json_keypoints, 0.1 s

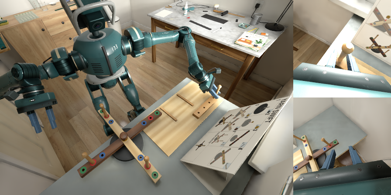R 434 -332 255, 68 -12 -72, -18 -98 -1, 43. L 543 489 62, 63 41 -66, 55 -84 0, 29. Base. Camera 849 -111 716, -58 27 -77, 48 88 -5
{"right": {"points": [352.0, -317.8, 340.9, 439.7, -301.7, 254.8, 428.3, -363.1, 254.3]}, "left": {"points": [467.7, 439.3, 141.0, 556.3, 468.2, 61.6, 529.6, 508.9, 61.6]}, "base": [0.0, 0.0, 0.000]}

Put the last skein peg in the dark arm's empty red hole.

{"right": {"points": [352.0, -317.8, 340.8, 439.8, -301.7, 254.7, 428.4, -363.2, 254.3]}, "left": {"points": [467.6, 439.3, 140.0, 548.4, 480.2, 60.6, 537.5, 496.9, 60.6]}}
